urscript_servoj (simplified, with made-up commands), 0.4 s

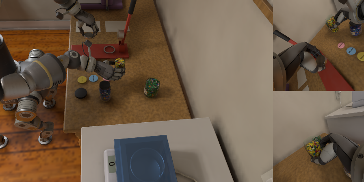R joints 48 67 -51 117 -10 -47 156, 665 -281 129, 71 53 -47, 60 -80 1, 37, tips 13 13 105, 17 62 105, 3 63 105, -10 60 102, -24 71 92. L joints 83 7 -73 114 27 -106 75, 538 -113 170, 0 0 -100, -98 17 0, 30, tips 13 -17 104, 20 -60 105, 4 -60 105, -9 -35 47, -18 -35 43. Torso joints 177. Camera 588 -945 835, 15 59 -79, 99 -13 9
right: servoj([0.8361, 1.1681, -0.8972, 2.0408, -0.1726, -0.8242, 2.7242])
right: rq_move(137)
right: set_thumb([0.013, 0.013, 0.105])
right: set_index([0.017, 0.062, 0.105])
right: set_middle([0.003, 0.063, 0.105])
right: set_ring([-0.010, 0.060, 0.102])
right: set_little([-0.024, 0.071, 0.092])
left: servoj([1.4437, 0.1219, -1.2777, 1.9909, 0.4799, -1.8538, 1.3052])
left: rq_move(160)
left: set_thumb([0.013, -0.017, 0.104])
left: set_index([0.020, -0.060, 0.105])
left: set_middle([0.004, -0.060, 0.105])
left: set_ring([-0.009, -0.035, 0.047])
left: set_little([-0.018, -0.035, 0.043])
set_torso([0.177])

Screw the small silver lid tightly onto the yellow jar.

right: servoj([0.7705, 1.1272, -0.9664, 2.2234, -0.2831, -0.8875, 2.6845])
right: rq_move(183)
right: set_thumb([0.015, 0.050, 0.092])
right: set_index([0.017, 0.041, 0.099])
right: set_middle([0.004, 0.051, 0.102])
right: set_ring([-0.010, 0.055, 0.101])
right: set_little([-0.023, 0.071, 0.092])
left: servoj([1.7171, 0.0639, -1.4708, 1.8960, 0.7536, -2.0180, 1.9335])
left: rq_move(207)
left: set_thumb([0.017, -0.053, 0.089])
left: set_index([0.018, -0.041, 0.099])
left: set_middle([0.005, -0.042, 0.098])
left: set_ring([-0.009, -0.036, 0.047])
